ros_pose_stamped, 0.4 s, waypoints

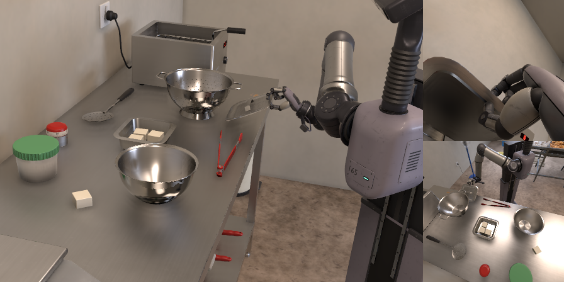R -7 -561 91, 69 -67 -26, 12 -25 96, 0, tips 14 28 91, 16 42 92, 5 38 53, -9 36 47. Camera 1123 830 765, -50 -75 -43, -85 53 6
pose: {position: {x: -0.0073, y: -0.5611, z: 0.0915}, orientation: {x: 0.746, y: 0.272, z: 0.265, w: 0.547}}
gripper: {position: 0.0000}
thumb: {thumb_x: 0.0138, thumb_y: 0.0279, thumb_z: 0.0905}
index: {index_x: 0.0162, index_y: 0.0419, index_z: 0.0923}
middle: {middle_x: 0.0053, middle_y: 0.0376, middle_z: 0.0532}
ring: {ring_x: -0.0086, ring_y: 0.0362, ring_z: 0.0466}

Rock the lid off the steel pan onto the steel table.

pose: {position: {x: -0.0168, y: -0.5669, z: 0.0515}, orientation: {x: 0.745, y: 0.270, z: 0.257, w: 0.553}}
thumb: {thumb_x: 0.0167, thumb_y: 0.0454, thumb_z: 0.0801}
index: {index_x: 0.0195, index_y: 0.0270, index_z: 0.0791}
middle: {middle_x: 0.0053, middle_y: 0.0376, middle_z: 0.0531}
ring: {ring_x: -0.0085, ring_y: 0.0362, ring_z: 0.0465}
